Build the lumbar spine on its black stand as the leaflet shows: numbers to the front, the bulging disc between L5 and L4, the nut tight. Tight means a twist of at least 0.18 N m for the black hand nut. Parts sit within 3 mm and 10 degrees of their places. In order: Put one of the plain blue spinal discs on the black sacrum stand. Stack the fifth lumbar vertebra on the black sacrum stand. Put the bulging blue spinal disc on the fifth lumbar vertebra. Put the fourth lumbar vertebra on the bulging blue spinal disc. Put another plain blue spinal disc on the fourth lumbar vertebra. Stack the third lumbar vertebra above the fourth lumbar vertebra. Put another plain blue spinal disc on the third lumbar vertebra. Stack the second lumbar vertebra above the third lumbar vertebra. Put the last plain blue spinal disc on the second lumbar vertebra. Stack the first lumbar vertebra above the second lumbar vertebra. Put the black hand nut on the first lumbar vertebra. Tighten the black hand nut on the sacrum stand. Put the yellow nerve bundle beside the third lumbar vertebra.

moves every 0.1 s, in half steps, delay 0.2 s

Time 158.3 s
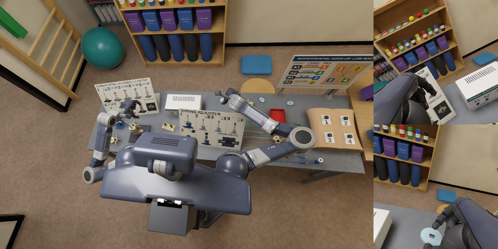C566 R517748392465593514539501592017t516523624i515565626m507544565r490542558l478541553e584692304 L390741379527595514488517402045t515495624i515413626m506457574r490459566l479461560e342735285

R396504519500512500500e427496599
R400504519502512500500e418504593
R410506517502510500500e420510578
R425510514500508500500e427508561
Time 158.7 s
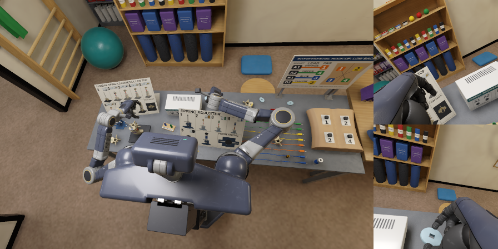C566 R494748397466593517546501589017t516523624i515565626m507544567r490542560l479540554e571692327 L390741379527595514488517402045t515495624i515413626m506457574r490459566l479461560e342735285

R449516509500506500500e444510542
R470518503500506500500e467508524
R488510500e486504511
Re498504502
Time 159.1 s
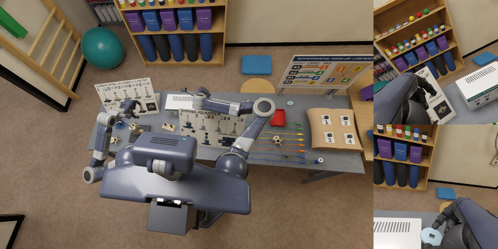C566 R479751401468593519552500586017t516523624i515565626m507544567r490542560l479540554e556694341 L390741380527595514488517402045t515495624i515413626m506457574r490459566l479461560e342735285

R502498498
hold
hold
hold
hold
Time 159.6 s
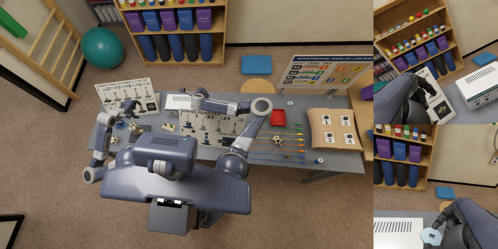C566 R478752401468593520553500585017t516523624i515565626m507544567r490542560l479540554e553695342 L390741379527595514488517402045t515495624i515413626m506457574r490459566l479461560e342735285

R503498495
hold
R504498497
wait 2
R502500498 B499503504
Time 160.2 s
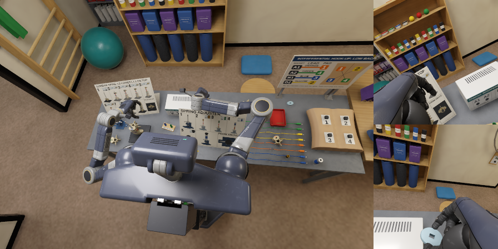C566 R478752401468593520553500585017t516523624i515565626m507544567r490542560l479540554e554695342 L390741379527595514488517402045t515495624i515413626m506457574r490459566l479461560e342735285

B495511514
B489523527
B484535541
B479544552
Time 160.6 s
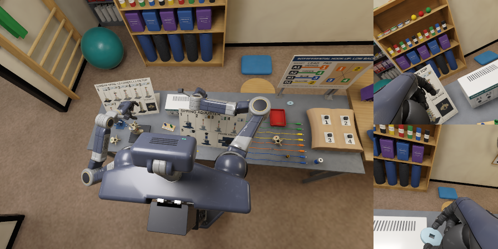C566 R472753401467593518550501587017t516523624i515565626m507544567r490542560l479540554e550695343 L385740377526595514491517402045t515495624i515413626m506457574r490459566l479461560e339735283

B475550560
B473553564
B474553565
B475550562
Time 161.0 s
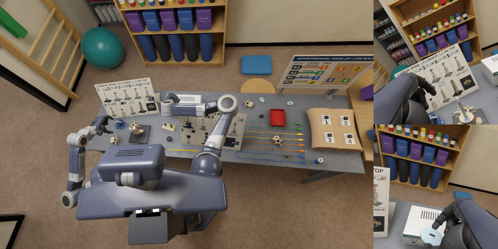C566 R426752392465593513535500594017t516523624i515565626m507544567r490542560l479540554e518695349 L344741354524595519508517402045t515495624i515413626m506457574r490459566l479461560e319735256

B477545555
B482537545
B487528533
B493516520
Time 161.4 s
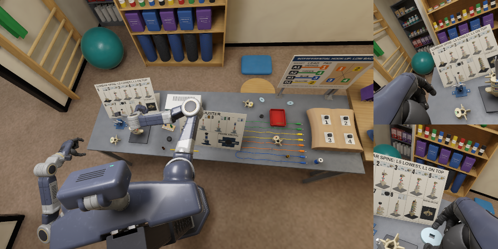C566 R382752375463593506517500598017t516523624i515565626m507544567r490542560l479540554e478695349 L308741322521595523526518405045t515495624i515413626m506457574r490459566l479461560e300735221

hold
hold
hold
hold
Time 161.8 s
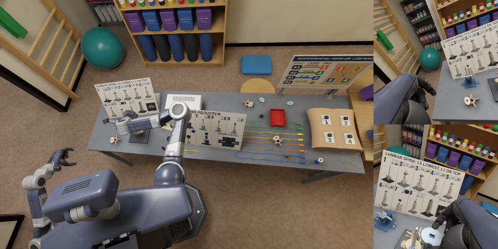C566 R370752369463593505513500599017t516523624i515565626m507544567r490542560l479540554e464695347 L299741313519595524530518406045t515495624i515413626m506457574r490459566l479461560e294734208

hold
hold
hold
hold
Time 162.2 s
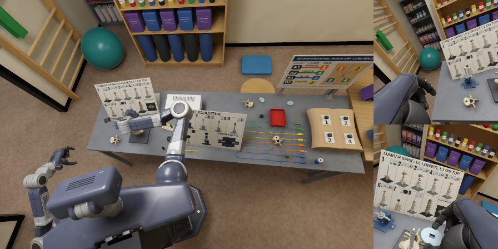C566 R371752369463593505513500599017t516523624i515565626m507544567r490542560l479540554e464695347 L299741313519595524530517406045t515495624i515413626m506457574r490459566l479461560e295735208

hold
hold
R492498499
R480500503500502500500
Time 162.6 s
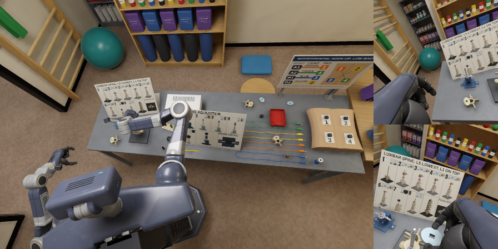C566 R371752369463593505513500599017t516523624i515565626m507544567r490542560l479540554e464695347 L300741313519595524530517406045t515495624i515413626m506457574r490459566l479461560e295735208

R473502509
R469502511500502500500
R473504511
R481504507502502500500
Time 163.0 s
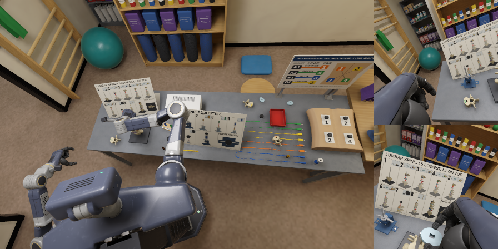C566 R366753371463593505514500599017t516523624i515565626m507544567r490542560l479540554e460696348 L299741313519595524530517406045t515495624i515413626m506457574r490459566l479461560e295735208

R492504501
R498504500500502502500
R502506500
R502506500
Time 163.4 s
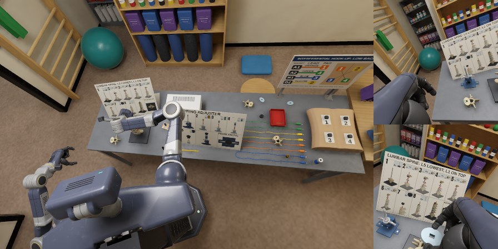C566 R362754372464593506515500599017t516523624i515565626m507544567r490542560l479540554e455697348 L299741313519595524530517406045t515495624i515413626m506457574r490459566l479461560e295735208

R504506497e500498500
R504506497
R502506498
R502506500
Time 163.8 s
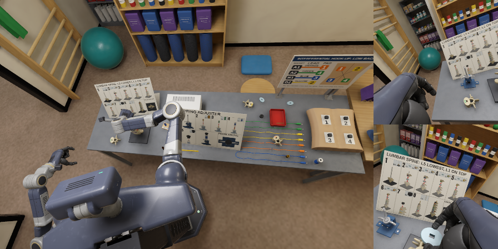C566 R362756373463593506515500599017t516523624i515565626m507544567r490542560l479540554e454698348 L299741313519595524530517406045t515495624i515413626m506457574r490459566l479461560e295735208

hold
hold
hold
R504506499
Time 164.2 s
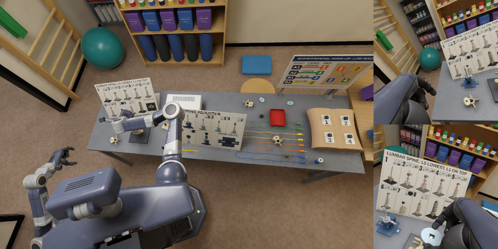C566 R362757373463593506515500599017t516523624i515565626m507544567r490542560l479540554e454698348 L299741313519595524530517406045t515495624i515413626m506457574r490459566l479461560e295735208

R504512499
R504516499
R504516499
R502514498
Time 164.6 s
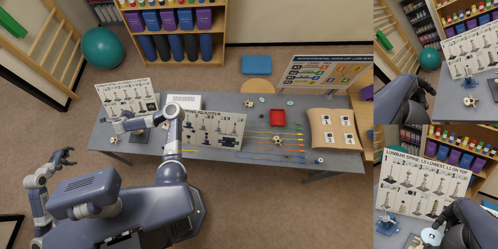C566 R362759373463593506515500599017t516522624i515564626m507544567r490542560l479540554e454699348 L299741313519595524530517406045t515495624i515413626m506457574r490459566l479461560e295735208

R502518498t501506499r500500501
R502530500t501507499i500494498e496512501
R502538500t501505500i500495499e496514501
R504550499t501506499e494526499
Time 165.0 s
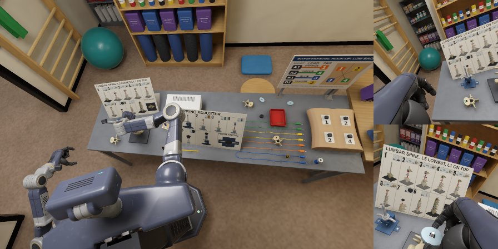C566 R362763373463593506515500599017t516522624i515564626m507544567r490542560l479540554e454702348 L299741313519595524530517406045t515495624i515413626m506457574r490459566l479461560e295735208

R504558499e494534499
R504562499e489536498
R502558498e491534497
R502542500e491524497
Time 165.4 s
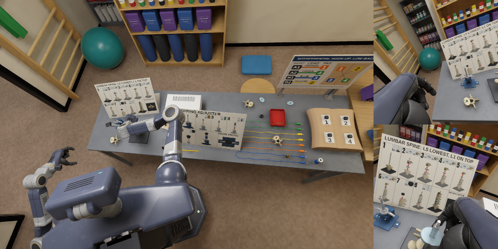C566 R362775373463593506515500599017t517522625i515564626m507544567r490542560l479540554e453707348 L299741313519595524530517406045t515495624i515413626m506457574r490459566l479461560e295735208

R504530499
R504518499500498500500
R504510499
R504504499500498500500
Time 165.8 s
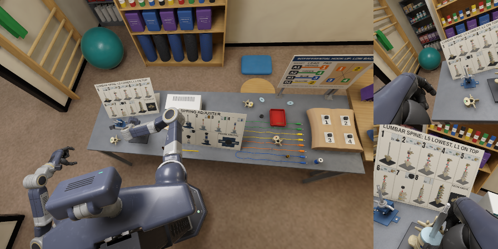C566 R362784373463593506515500599017t517522624i515564626m507544567r490542560l479540554e451713348 L299741313519595524530517406045t515495624i515413626m506457574r490459566l479461560e295735208

hold
Rt499506499
hold
Rt499504499i500496499 L503498504
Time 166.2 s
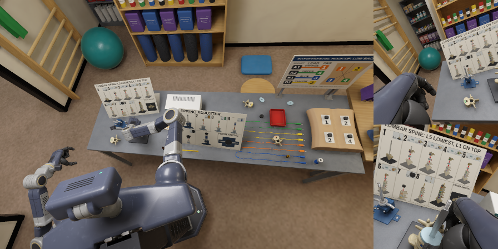C566 R362785373463593505513500599017t517522624i515564626m507544567r490542560l479540554e452713348 L299741313519595524530517406045t515495624i515413626m506457574r490459566l479461560e295735208

Rt500501500i500499500 L506498523500502500500t500495500i500505500r500500499l500500499
Rt501499500i500501500 L508500547498504498500t500498500i500501500r500501500l500499500
Rt501498500i500502500 L508506574497506496500t500495500i500505500
R502498498t500497500i500503500 L509514590497506496500t500501500i500498500e463484585
